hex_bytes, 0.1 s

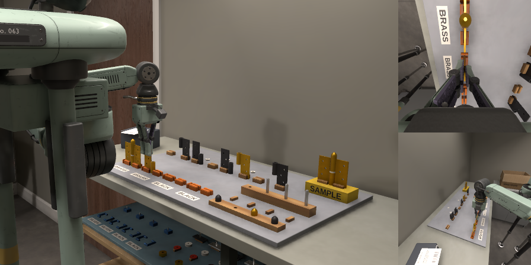R -159 338 1313, 0 100 0, 73 0 68, 2. Base. Camera 425, 0 21 98, 100 -2 0

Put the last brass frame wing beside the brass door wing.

800800800800800800E17800800800
